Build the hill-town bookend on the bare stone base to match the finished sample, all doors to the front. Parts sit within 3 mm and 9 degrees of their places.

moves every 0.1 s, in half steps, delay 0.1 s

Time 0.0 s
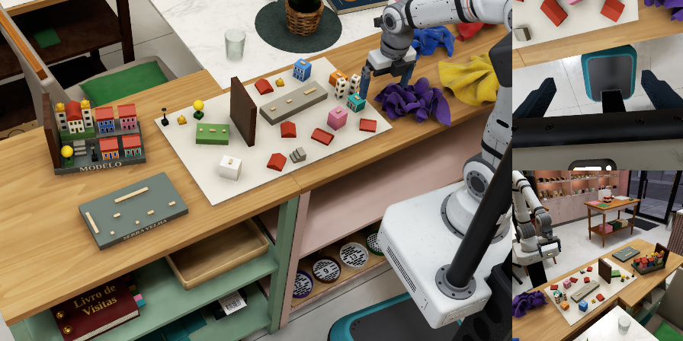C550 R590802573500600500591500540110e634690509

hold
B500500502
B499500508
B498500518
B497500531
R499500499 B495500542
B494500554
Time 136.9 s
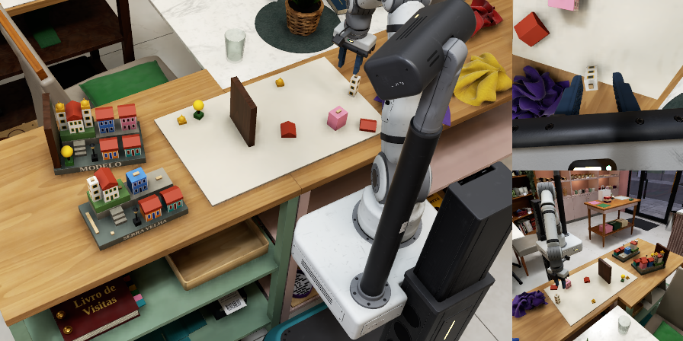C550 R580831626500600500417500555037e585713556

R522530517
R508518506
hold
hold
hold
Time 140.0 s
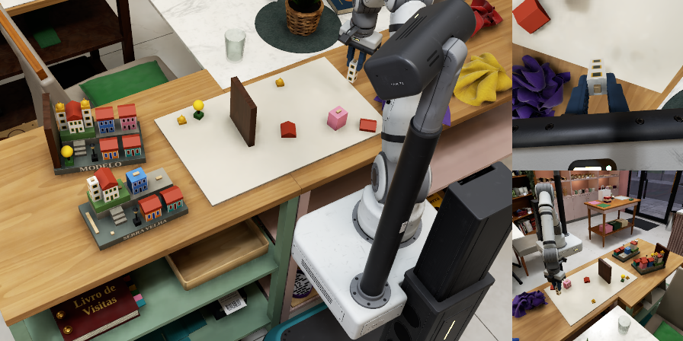C550 R578824625500600502417500556020e583707549

R428432450497506500500
R421442445499508501500
R417452441500506500500
R416460440500506500500
R414466438499508501500
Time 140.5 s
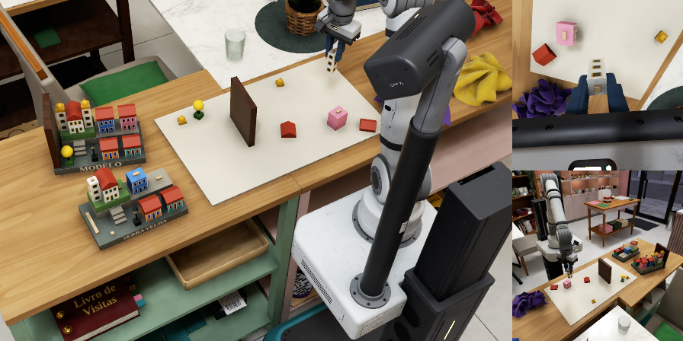C550 R558808611501600501420500560020e577699532

R412472438499508501500
R410476437499508501500
R410480437499508501500
R410484437499506501500
R410488437500506500500
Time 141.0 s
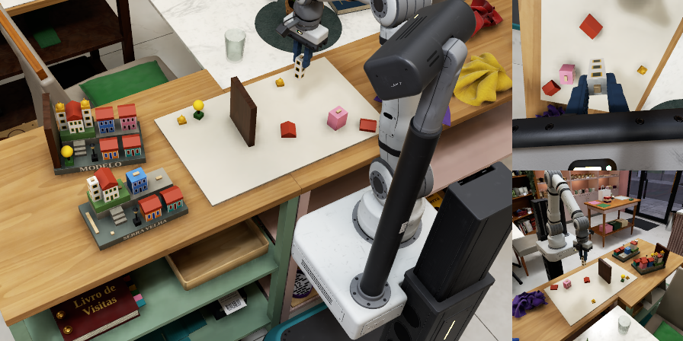C550 R534801594500600501425500566020e571695522

R407490437500508500500
R407492437499508501500
R407494437499508501500
R409498435499508501500
R409500435499508501500
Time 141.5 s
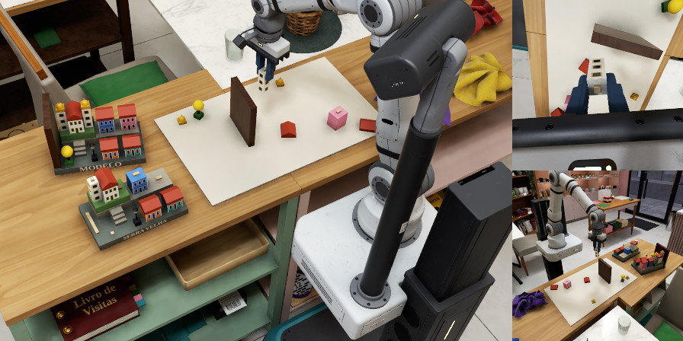C550 R509799577501600501430500571020e564695516

R407500437499508501500
R407500437499506501500
R407502437500506500500
R407504437500508500500
R407506437499508501500
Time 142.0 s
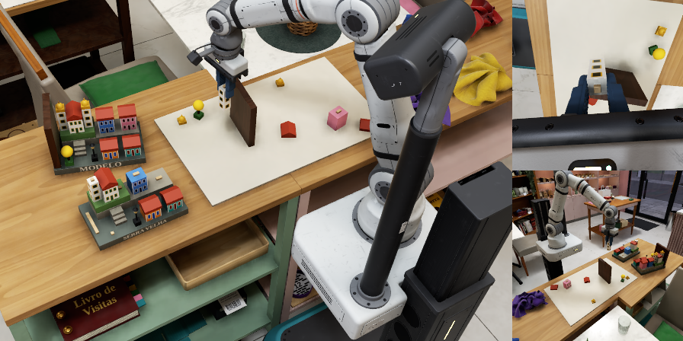C550 R485799559501600501435500576020e553698514

R409508435500508503500
R410508437500508503500
R409510435499508501500
R407514437500508500500
R409518438500506500500
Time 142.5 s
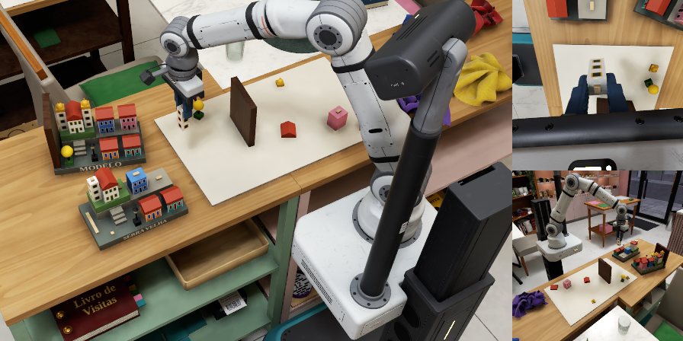C550 R461802542501600500441500581020e537705510

R410522437499506501500
R412528438499508501500
R414538441500508503500
R420548444501506501500
R435558454500506500500
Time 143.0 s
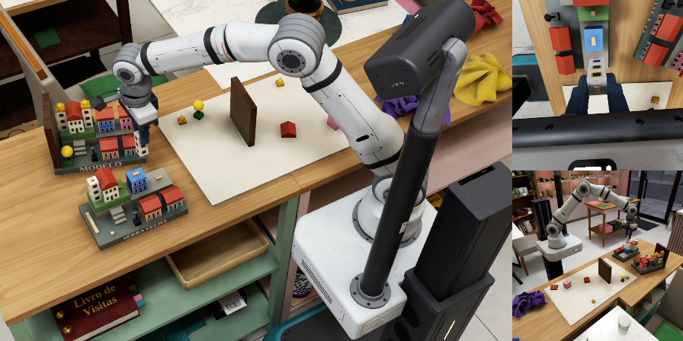C550 R437810526500600501446500584020e520718506

R452564466
R472554480
R489538491
R499520499
hold
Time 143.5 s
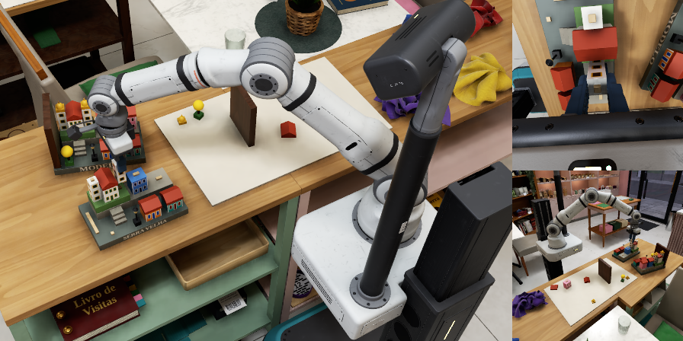C550 R428823519501600500448500585020e512727504

R500500500
hold
R500500500
R497506497
R494512497
R494522497501502501500
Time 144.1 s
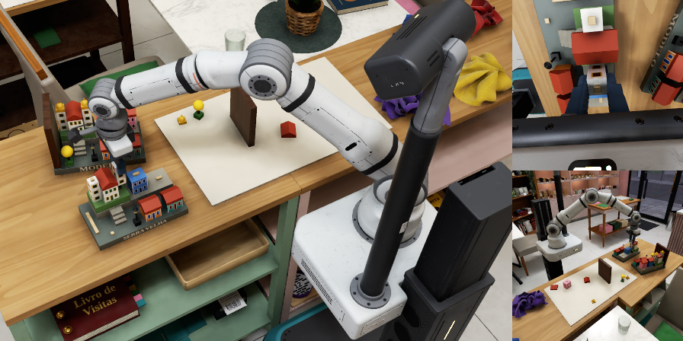C550 R427825519501600500448500585020e511728504

R499526499
R501522499
R500514500
R500510500
R500508500
